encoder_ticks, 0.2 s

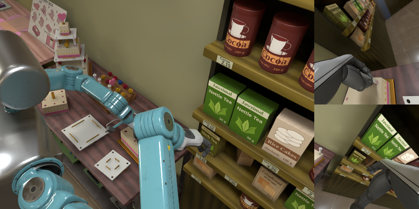R joints 126 76 -75 128 84 -97 59, 449 -330 397, 0 0 -100, 98 -18 0, 96, tips 15 -12 123, 21 106 124, 4 106 125. L joints 78 18 -80 104 43 -65 37, 505 -53 128, 4 -2 -100, -67 74 -4, 4, tips 15 -37 124, 24 -55 125, 6 -57 125. Torso joints 186. Base. Camera 112 -629 1007, 45 58 -68, 81 -59 3
3486,2918,1192,3509,3006,939,2724,96,15,-12,123,21,106,124,4,106,125,2938,2258,1139,3231,2538,1306,2472,4,15,-37,124,24,-55,125,6,-57,125,186,0,0,2048

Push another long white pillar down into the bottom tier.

3485,2917,1191,3509,3005,940,2724,96,15,-12,123,21,106,124,4,106,125,2924,2260,1114,3215,2518,1336,2477,0,17,-52,119,22,-48,122,6,-48,121,187,0,0,2048
